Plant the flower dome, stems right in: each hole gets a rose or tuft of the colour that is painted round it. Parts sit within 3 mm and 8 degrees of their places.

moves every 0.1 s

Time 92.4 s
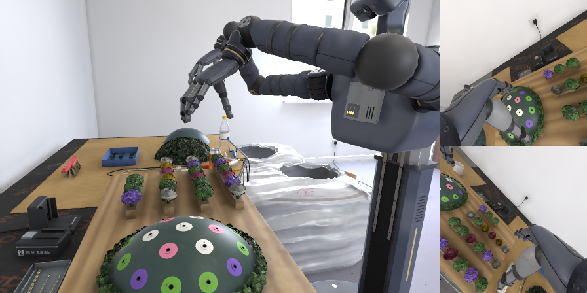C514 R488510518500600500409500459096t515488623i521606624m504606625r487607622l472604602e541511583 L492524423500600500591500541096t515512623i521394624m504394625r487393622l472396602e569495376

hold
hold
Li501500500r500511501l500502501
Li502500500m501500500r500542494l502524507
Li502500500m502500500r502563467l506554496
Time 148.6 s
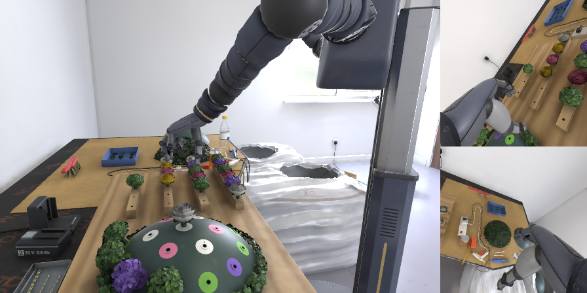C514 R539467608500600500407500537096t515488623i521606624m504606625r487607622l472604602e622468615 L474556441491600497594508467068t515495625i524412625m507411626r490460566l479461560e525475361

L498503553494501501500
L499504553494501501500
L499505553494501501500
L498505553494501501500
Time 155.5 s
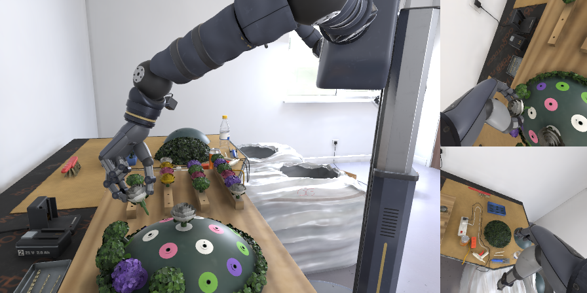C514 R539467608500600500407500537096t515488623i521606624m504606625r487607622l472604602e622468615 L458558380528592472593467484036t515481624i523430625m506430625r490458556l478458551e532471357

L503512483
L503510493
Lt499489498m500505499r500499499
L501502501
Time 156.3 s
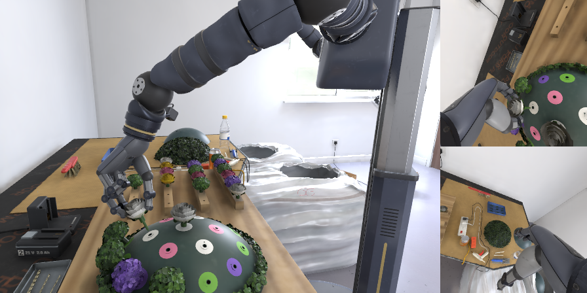C514 R539467608500600500407500537096t515488623i521606624m504606625r487607622l472604602e622468615 L459562375528592471593467484036t514481624i523430625m506429626r490457556l478458551e532471356

L501506501
L502507501t502489498
L503507501
L503508501
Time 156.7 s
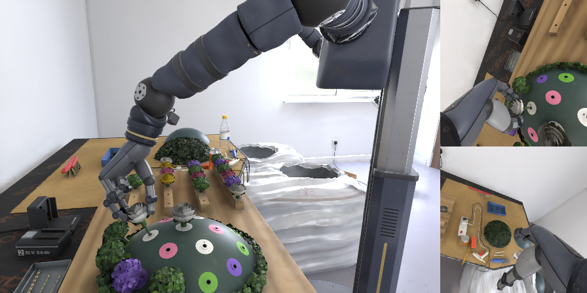C514 R539467608500600500407500537096t515488623i521606624m504606625r487607622l472604602e622468615 L460565375528592471593467484036t514481624i523430625m506429626r490457556l478458551e532472357

L504510501
L504510500
L504509500
L502506501
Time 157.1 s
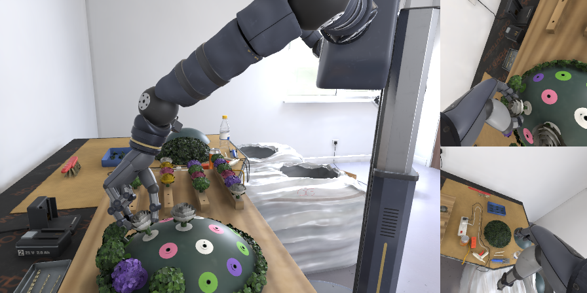C514 R539467608500600500407500537096t515488623i521606624m504606625r487607622l472604602e622468615 L461569376528592471593467484036t515481624i523430625m506429626r490457556l478458551e531473357

L501504501
L501502500
hold
hold
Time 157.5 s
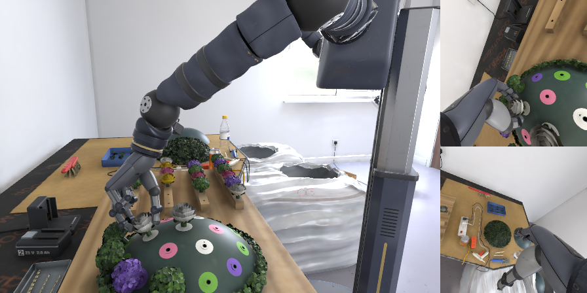C514 R539467608500600500407500537096t515488623i521606624m504606625r487607622l472604602e622468615 L462570376528592471593467484036t515481624i523430625m506429625r490457556l478458551e531473357

Lt500492499i500504499m500504499
L500500499t500497500i500501500m500501500
L500499499t500501500i500499500m500499500
L499498499t500502500i500498500m500498500
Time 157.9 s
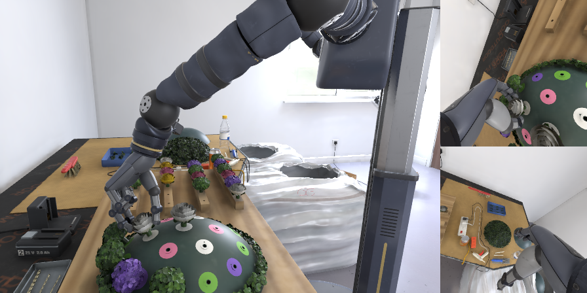C514 R539467608500600500407500537096t515488623i521606624m504606625r487607622l472604602e622468615 L462570376528592471593467484039t514483624i524428626m506428626r490457556l478458551e531473357

L497493500t500503500i500497500m500497500
L495487500t500504500i500496500m500496500
L495484504t500511500i500487500m500487500r500500503l500502504
L496485512t501512500i500486500m500486500r500501503l500501503
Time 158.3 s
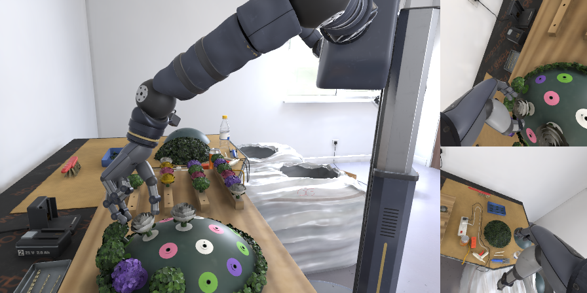C514 R539467608500600500407500537096t515488623i521606624m504606625r487607622l472604602e622468615 L460565377528592471593467484057t514490624i524419626m506419626r490458557l478460553e532472357

L499491527t501507500r500502507l501502506
L502497541500500501500r500501503l501501504
L504500550499501503500r500500502l500500503e486506509
L505501553499501504500r500500502l500500502
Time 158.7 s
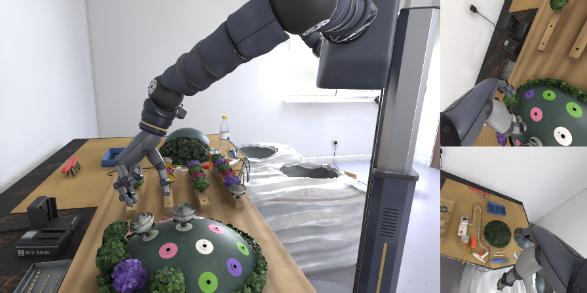C514 R539467608500600500407500537096t515488623i521606624m504606625r487607622l472604602e622468615 L461563395525592470594469483068t515495624i524412626m506412626r490459562l478461558e528474359

L506502554500501504500
L508504554500502504500r500500502
L507503554499502505500r500500502l501500501
L506503553499502505500
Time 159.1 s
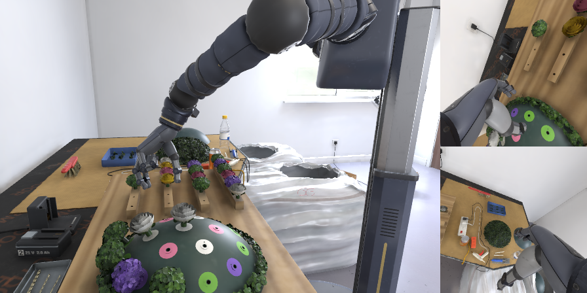C514 R539467608500600500407500537096t515488623i521606624m504606625r487607622l472604602e622468615 L463565419517593469595476481068t515495624i524412626m506412626r490459565l479461559e520480366

L506504554500502504500
L506504554500502504500r500501501e477518529
L506504553499502505500
L506504553499502505500
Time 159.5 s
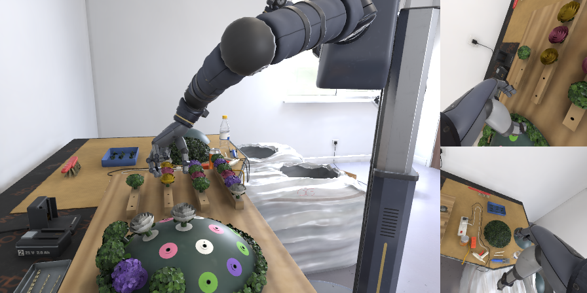C514 R539467608500600500407500537096t515488623i521606624m504606625r487607622l472604602e622468615 L466566443510594468596483479068t515495624i524412626m506412626r490460566l479461560e511489378

L508505553499501504500
L507505553500501504500
L507505553500502505500e484517543
L507505553499502505500
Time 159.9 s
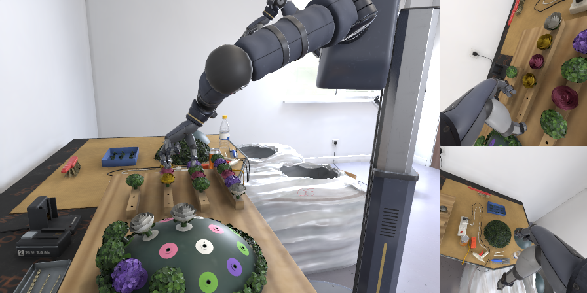C514 R539467608500600500407500537096t515488623i521606624m504606625r487607622l472604602e622468615 L468568466503594467597489477068t515495624i524412626m506412626r490460566l479461560e503498396

L506505553499502505500
L507506553499502505500
L507507553500502505500e496514551
L507507553500502504500e499511551
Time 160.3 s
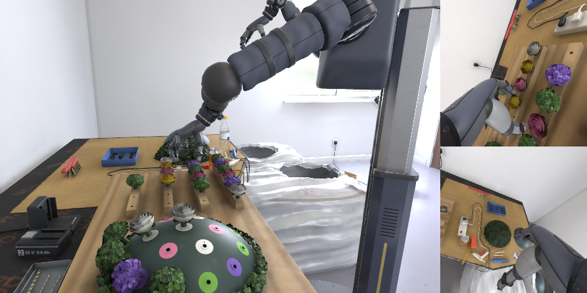C514 R539467608500600500407500537096t515488623i521606624m504606625r487607622l472604602e622468615 L471571490495594466596496474068t515495624i524412626m506412626r490460566l479461560e500505418

L507508552500501504500e502510552
L507508550500501504500
L505508543
L504508534500501501500
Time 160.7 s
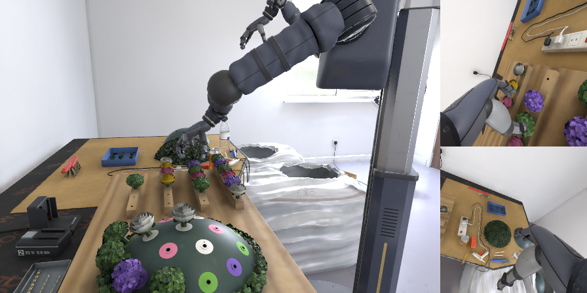C514 R539467608500600500407500537096t515488623i521606624m504606625r487607622l472604602e622469615 L473575510491593465596499473068t515495624i524412626m506412626r490460566l479461560e502509439

L503507522
L502506512
L501504505
hold
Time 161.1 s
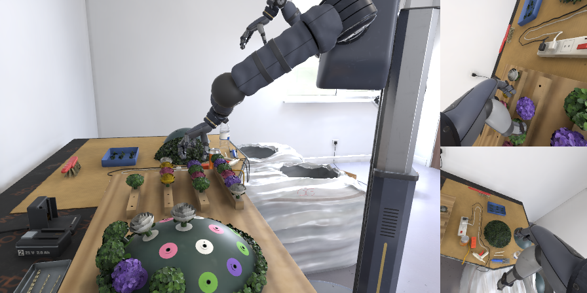C514 R539467608500600500407500537096t515488623i521606624m504606625r487607622l472604602e622469615 L474577515491593465596500473068t515495624i524412626m506412626r490460566l479461560e505511446

hold
L500506499t500495500i500504500m500504500
L501513500m500505500
L501515500t500495500i500504500m500505500
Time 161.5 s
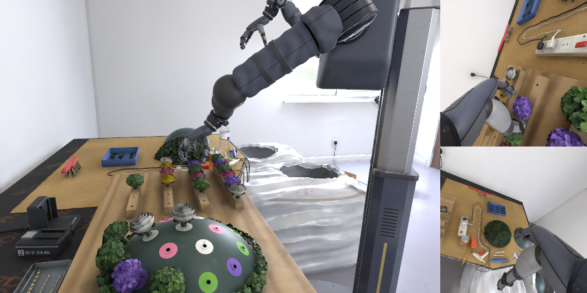C514 R539467608500600500407500537096t515488623i521606624m504606625r487607622l472604602e622469615 L474581515491593466596499472060t515491624i524415626m506416626r490460566l479461560e506512447

L500513500t500495500i500505500m500505500
L500510499t500495500m500506500
L500506500i500505500m500506500
L500503500t500496500i500505500m500506499
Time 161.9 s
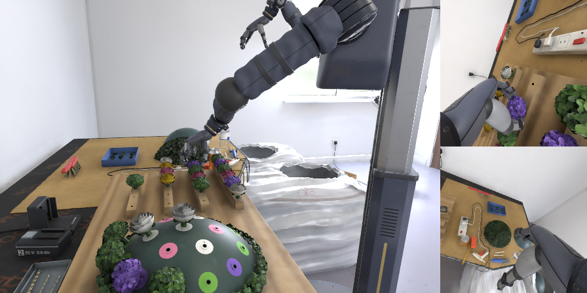C514 R539467608500600500407500537096t515488623i521606624m504606625r487607622l472604602e622469615 L474585515491593466596500472049t515486624i524421626m506422626r490460566l479461560e507514448

Lt500496500i500505500m500506499e499497501
Li500505500m500506500
Lt500501500i500505500m499500500
Li500502500m500499500
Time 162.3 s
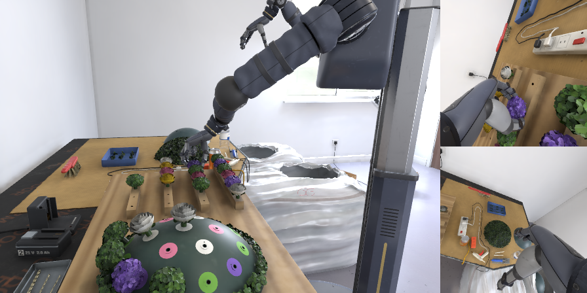C514 R539467608500600500407500537096t515488623i521606624m504606625r487607622l472604602e622468615 L474585515490593466596500472046t515486625i524426626m506425626r490460566l479461560e507513448

Lt500494499m500502499
Lt500489499i500502499m500505499r500499498l500500498
L500499500t501486499i499505499m500507499r500500497
L500494500t501488499r500500497l501500497
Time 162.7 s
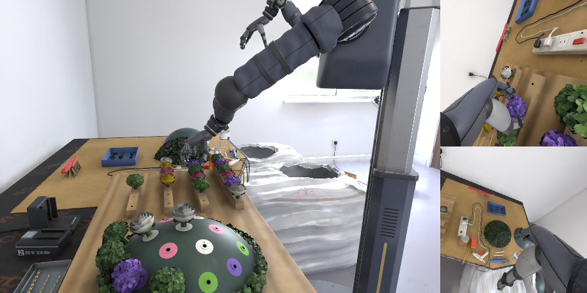C514 R539467608500600500407500537096t515488623i521606624m504606625r487607622l472604602e622468615 L474584515491593466596500472042t515483624i523426625m506426625r490460564l479461558e507513448

L499487499t501488498i499507499m500507498r500500497
L499479498m500507498r500500497l501499497
L498473495500499500500t500489498r500500497
L494471484498498499500
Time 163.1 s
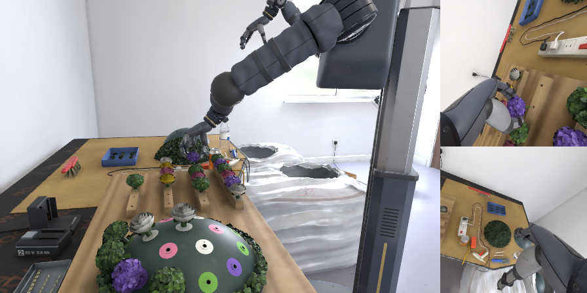C514 R539467608500600500407500537096t515488623i521606624m504606625r487607622l472604602e622468615 L474575514491593466596500473039t516482624i523427625m506428625r490460560l479460554e504510445

L490474471497497497500t500494499i500504499m500504499r500499497l500500498e486486476
L487479461495496496500t500493499l500500498e486485471
L485484455493494494500t500492499m500504499r500499498l500500498e489487471
L484488453492493493500t500493499r500499498l500499498e493489472
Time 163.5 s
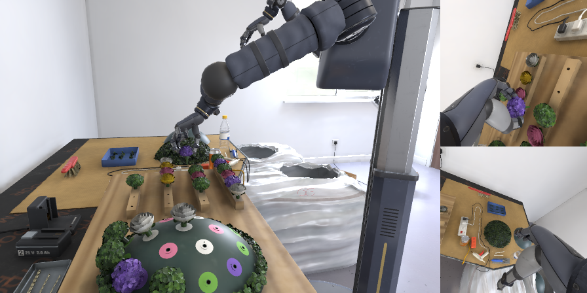C514 R539467608500600500407500537096t515488623i521606624m504606625r487607622l472604602e622469615 L468566496500591458598491481039t515482624i523428625m506428625r490459558l479460552e499504433

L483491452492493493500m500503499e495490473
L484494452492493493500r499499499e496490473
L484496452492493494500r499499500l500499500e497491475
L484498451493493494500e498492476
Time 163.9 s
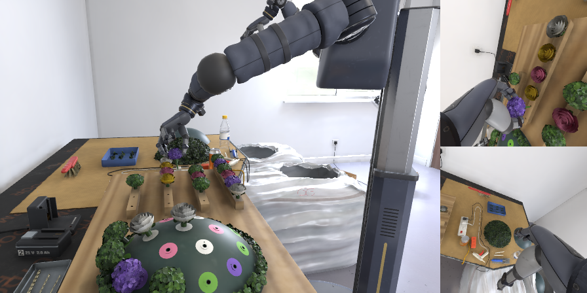C514 R539467608500600500407500537096t515488623i521606624m504606625r487607622l472604602e622468615 L461563474514584448598480493038t515482624i523428625m507428625r490458556l478458551e497500421

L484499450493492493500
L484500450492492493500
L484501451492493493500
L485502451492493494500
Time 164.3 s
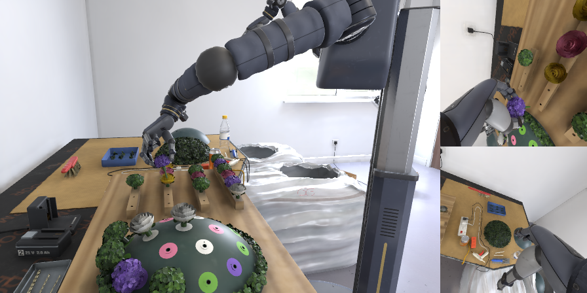C514 R539467608500600500407500537096t515488623i521606624m504606625r487607622l472604602e622468615 L455563452529576441595469507038t515482624i523428625m507428625r490458557l478458551e497497412

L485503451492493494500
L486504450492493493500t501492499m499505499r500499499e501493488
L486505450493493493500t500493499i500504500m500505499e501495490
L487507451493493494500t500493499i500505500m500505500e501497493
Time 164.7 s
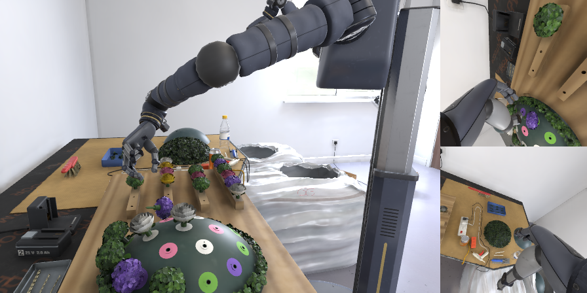C514 R539467608500600500407500537096t515488623i521606624m504606625r487607622l472604602e622468615 L449565430543565437590461521024t516472623i523433624m506434624r490457556l478458551e498495406

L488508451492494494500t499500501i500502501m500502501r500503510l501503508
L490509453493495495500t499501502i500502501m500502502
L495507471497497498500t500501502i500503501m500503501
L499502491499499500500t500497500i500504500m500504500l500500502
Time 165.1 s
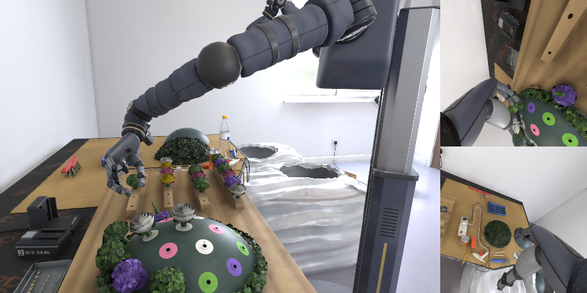C514 R539467608500600500407500537096t515488623i521606624m504606625r487607622l472604602e622468615 L446568414551557436585458530020t515472625i523436626m506437625r490460566l479461559e499496405

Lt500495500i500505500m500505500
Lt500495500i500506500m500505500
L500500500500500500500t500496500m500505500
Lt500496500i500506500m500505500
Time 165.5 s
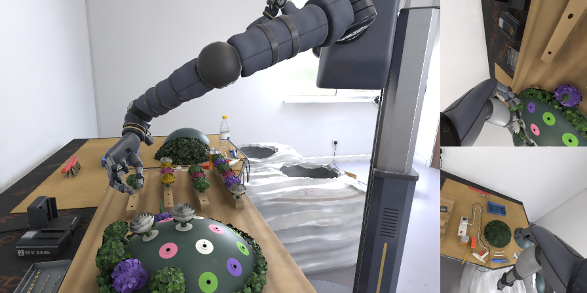C514 R539467608500600500407500537096t515488623i521606624m504606625r487607622l472604602e622468615 L446568414551557436585458530008t515466624i523443626m506443625r490460566l478461559e499496405

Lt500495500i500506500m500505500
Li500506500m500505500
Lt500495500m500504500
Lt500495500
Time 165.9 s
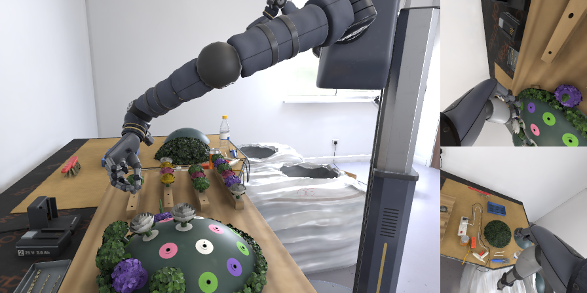C514 R539467608500600500407500537096t515488623i521606624m504606625r487607622l472604602e622468615 L446568414551557436585458530000t515461625i523449626m506449626r490460566l478461559e499496405

Lt500495500
Lt500496499i500503499m500502499
L502499501501500501500t500499499i500500499m500500499
L507498504504499503500t500514501i503484503m501485502
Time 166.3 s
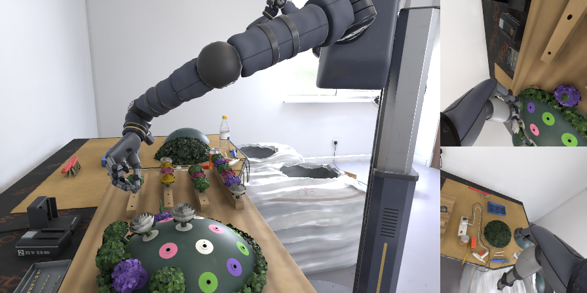C514 R539467608500600500407500537096t515488623i521606624m504606625r487607622l472604602e622468615 L447567414550559437586459530000t515460624i524449626m506449625r490460566l478461559e499496404

L510498505507497506500t500530501i503468502m501470502
L511499505511495509500t500535500i502465499m500468500
L510501504514495511500i498477497m499476498
L510503503514495511500m499487498
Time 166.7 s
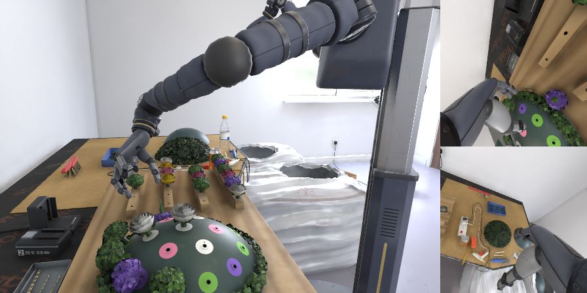C514 R539467608500600500407500537096t515488623i521606624m504606625r487607622l472604602e622468615 L451568417544575451589466529067t515494625i525412626m506413626r490460566l478461559e503495394

L509504503514495511500i498496499
L509505503514495511500
L509506502514495511500
L509506502514494512500
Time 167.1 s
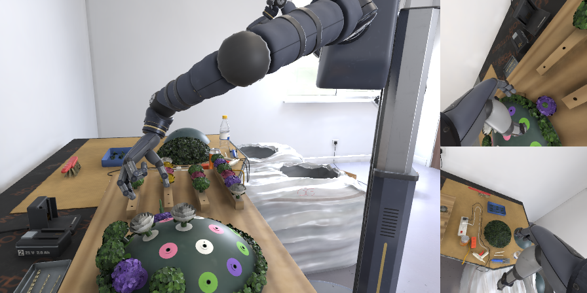C514 R539467608500600500407500537096t515488623i521606624m504606625r487607622l472604602e622468615 L455571419533590472592476530072t515497625i524410625m506410625r490460566l478461559e510494382

L509506502514494512500
L509507501514495511500
L508508501514495511500
L508509502514495511500
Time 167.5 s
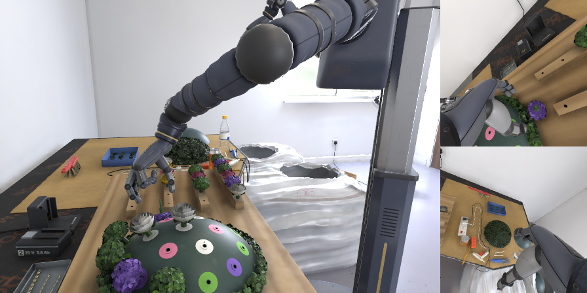C514 R539467608500600500407500537096t515488623i521606624m504606625r487607622l472604602e622468615 L458575421518598494593485533072t515497625i524410625m506410625r490460566l478461559e517492373

L508509502514495511500
L507509501514495511500
L507510501514495512500
L507511501514495512500e512498490
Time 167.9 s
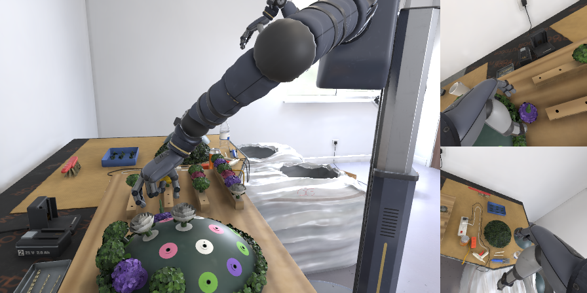C514 R539467608500600500407500537096t515488623i521606624m504606625r487607622l472604602e622468615 L460579422500599516592494538072t515497625i524410625m506410625r490460566l478461559e524491366

L506512501512496510500e508500494
L503512502508497507500
L502510502504498503500
L501504501502499501500
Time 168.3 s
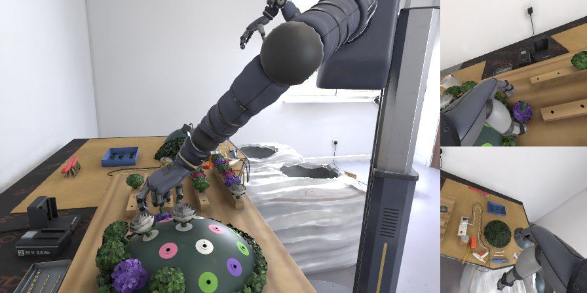C514 R539467608500600500407500537096t515488623i521606624m504606625r487607622l472604602e622468615 L462583423491596526591498541072t515497625i524410625m506410625r490460566l478461559e527492365

hold
hold
L500500500
L499503500
L499508501
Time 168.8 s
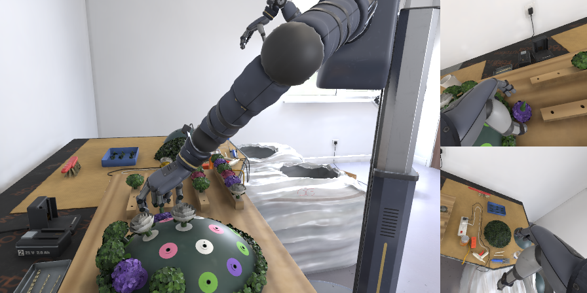C514 R539467608500600500407500537096t515488623i521606624m504606625r487607622l472604602e622468615 L461584423490596526591498541072t515497625i524410625m506410625r490460566l478461559e527493365

L499512502
L499514503
L500515502
L500513502
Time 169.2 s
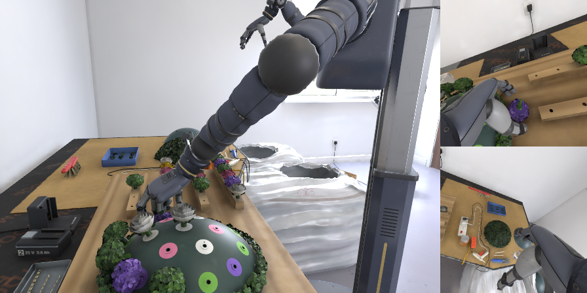C514 R539467608500600500407500537096t515488623i521606624m504606625r487607622l472604602e622468615 L461590424490596526591498541072t515497625i524410625m506410625r490460566l478461559e526497368

L500510502
L499507501
L500504501
hold
